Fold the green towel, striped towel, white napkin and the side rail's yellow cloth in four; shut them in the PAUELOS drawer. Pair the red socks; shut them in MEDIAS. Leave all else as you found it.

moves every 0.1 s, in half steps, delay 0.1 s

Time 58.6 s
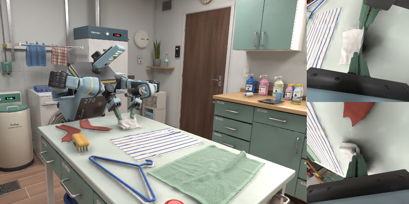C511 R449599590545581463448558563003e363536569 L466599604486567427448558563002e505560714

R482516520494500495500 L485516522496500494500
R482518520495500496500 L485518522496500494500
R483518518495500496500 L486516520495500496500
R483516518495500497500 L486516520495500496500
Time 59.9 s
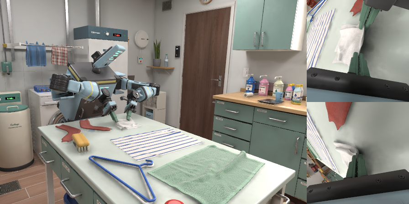C511 R443605597549576458451564559003e365539569 L460605611489563423451564559002e506566719

R504496495 L504496495
R503496497 L501496498e500492496
R500494500 L502494501e502490501
R497492503 L502494505e501492503
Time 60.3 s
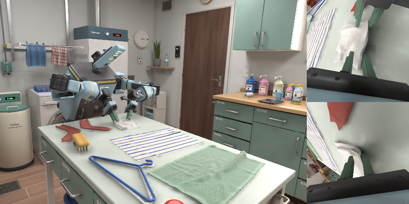C511 R444604596549576457452564559022e365539569 L461604611489563423451564560022e506564719

R495488506e500484504 L502490510
R492484507 L501486512
R488478512 L502480519
R485470513 L504474524
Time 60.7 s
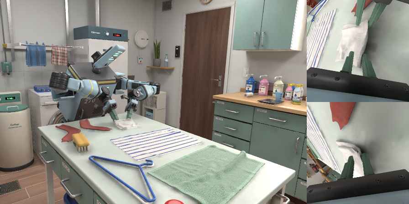C511 R442601598549576457452564559022e364536569 L461602613489563423451564560022e506562721

R482460516 L504464528
R479454517 L505460531
R481454518 L504458530
R484458515 L504460526
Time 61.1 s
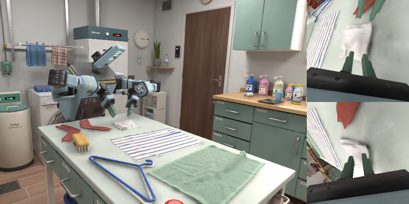C511 R438592601549576457452564559022e361530570 L462594619489563423451564560022e508558728

R490474508 L502476514
hold
hold
hold
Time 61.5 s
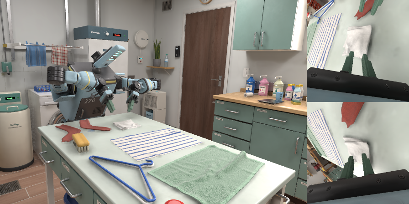C511 R436588603549576457452564559022e360528570 L462590622489563423452564560022e508556730

B499500500
B493501498
B481503494
B467505489
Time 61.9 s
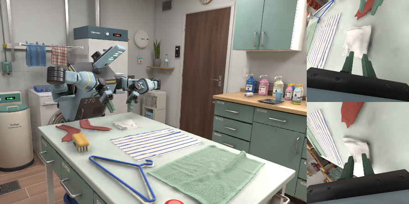C511 R435588603549576457452564560022e357529573 L461590622489564424452564560022e506556731

B454506486
B446508484
B441509482
B439509481
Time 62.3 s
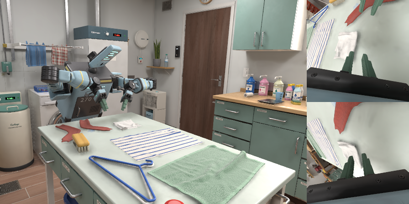C511 R418588617547576455455564562022e337529591 L445590635485563424454564562022e493556742

B441508482
B447508484
B456507486
B467505489
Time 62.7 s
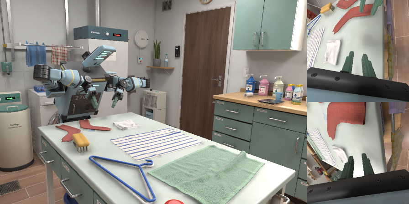C511 R398588635545576453458565564022e317529612 L425589651482563425458564564022e481556755

B480503494
hold
hold
hold
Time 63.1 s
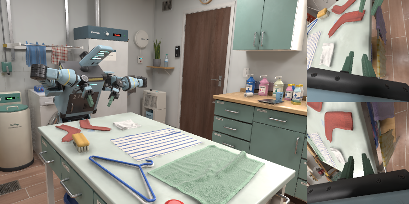C511 R392588640544576452459565564022e313529616 L420589656480563425459564565022e478556758

hold
hold
hold
hold
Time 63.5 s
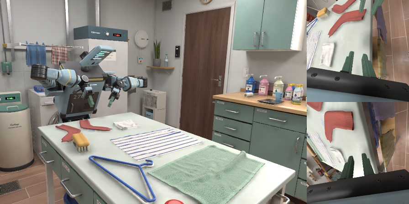C511 R393588640544576452459564564022e313529616 L421590656480563425459564565022e478556758

R498506504502498501518 L501504512503494497518
R496512509504496502500 L501508527507488494500
R491520516504492502500 L499516539513482491500
R490528517505490503500 L501524547517476488500
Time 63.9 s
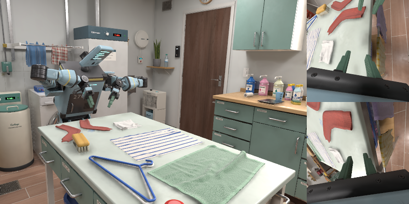C511 R392589641544577454457563565036e313529616 L421591659485566426457563565040e478555758

R492534518507490503500 L502528549517474486500
R492536518506490505500 L503530546517474486500
R493540521506490505500 L505534542517474486500
R493544519507492503500e504520495 L505538537517476486500
